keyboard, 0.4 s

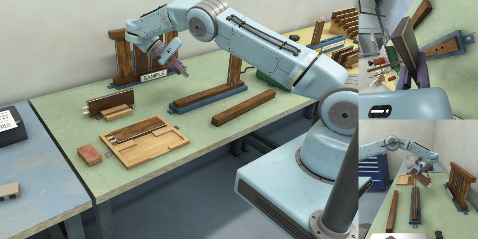R 8 441 1015, 74 61 -28, -67 67 -33, 11. Base. Camera 592, 1 53 84, 100 -2 0

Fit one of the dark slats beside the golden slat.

> d35 r12 w22 k9 q12 l7 x11
